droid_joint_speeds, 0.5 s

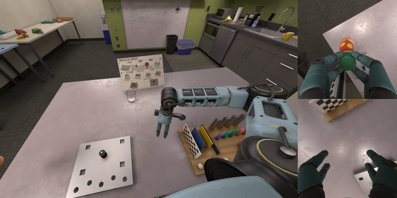R joints 73 70 -88 127 -104 81 98, 372 -239 906, 1 1 -100, -77 64 0, 90, tips 18 -53 131, 19 53 131, -19 53 131, -19 -53 131. L joints 113 65 -93 71 -87 110 -36, 491 471 1146, 0 0 -100, 74 -67 0, 16, tips 19 16 130, 19 -16 130, -19 -13 130, -19 12 130. Torso joints 722. Base. Camera 128 -34 1425, 64 -31 -71, -43 -90 0

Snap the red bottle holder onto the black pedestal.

[-0.09, 0.81, 0.05, 0.02, 0.17, -0.21, -0.55, 0.20, 0.000, 0.000, 0.000, 0.000, 0.000, 0.000, 0.000, 0.000, 0.000, 0.000, 0.000, 0.000, 0.00, 0.00, 0.00, -0.01, 0.00, 0.00, 0.00, 1.00, 0.000, 0.000, 0.000, 0.000, 0.000, 0.000, 0.000, 0.000, 0.000, 0.000, 0.000, 0.000, 0.000, 0.000, 0.000, 0.000]
